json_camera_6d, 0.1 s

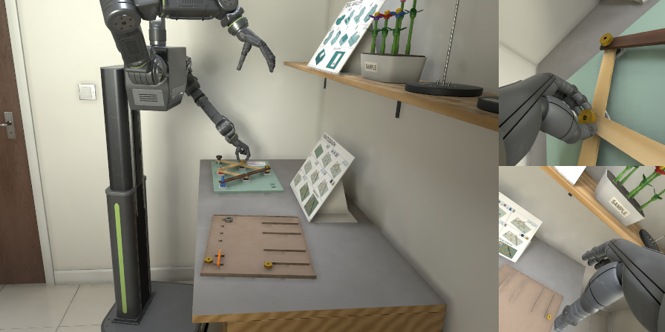R 18 -300 1201, -3 95 30, 99 6 -8, 81, tips 13 -10 103, 18 89 104, 3 90 105, -11 90 102, -24 88 86. L -35 -30 2070, -2 95 31, -98 4 -20, 17, tips 13 -22 104, 20 -52 105, 5 -52 105, -8 -34 51, -17 -33 47. Base. Camera 657, 3 -95 -30
{"right": {"position": [0.018, -0.300, 1.201], "rotation": [0.097, -0.298, 0.950, 0.995, 0.059, -0.083], "gripper": 0.081, "thumb": [0.013, -0.010, 0.103], "index": [0.018, 0.089, 0.104], "middle": [0.003, 0.090, 0.105], "ring": [-0.011, 0.090, 0.102], "little": [-0.024, 0.088, 0.086]}, "left": {"position": [-0.035, -0.030, 2.070], "rotation": [0.207, 0.305, -0.930, -0.978, 0.042, -0.204], "gripper": 0.017, "thumb": [0.013, -0.022, 0.104], "index": [0.020, -0.052, 0.105], "middle": [0.005, -0.052, 0.105], "ring": [-0.008, -0.034, 0.051], "little": [-0.017, -0.033, 0.047]}, "base": [0.000, 0.000, 0.000]}

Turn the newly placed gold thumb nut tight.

{"right": {"position": [0.019, -0.300, 1.201], "rotation": [0.097, -0.298, 0.950, 0.995, 0.060, -0.082], "gripper": 0.081, "thumb": [0.013, -0.010, 0.103], "index": [0.018, 0.089, 0.104], "middle": [0.003, 0.090, 0.105], "ring": [-0.011, 0.090, 0.102], "little": [-0.024, 0.088, 0.086]}, "left": {"position": [-0.035, -0.031, 2.071], "rotation": [-0.268, 0.282, -0.921, -0.963, -0.109, 0.246], "gripper": 0.002, "thumb": [0.013, -0.037, 0.100], "index": [0.019, -0.045, 0.103], "middle": [0.005, -0.045, 0.102], "ring": [-0.008, -0.034, 0.049], "little": [-0.017, -0.033, 0.045]}, "base": [0.000, 0.000, 0.000]}
